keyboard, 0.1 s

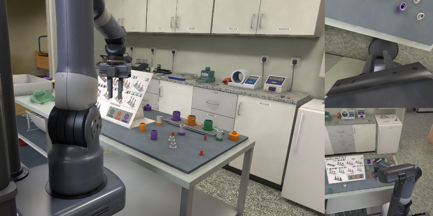R -172 202 950, 0 100 0, 98 0 -18, 27. Base. Camera 421, 1 25 97, 100 -6 0

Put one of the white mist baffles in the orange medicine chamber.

> a10 f2 w17 z9
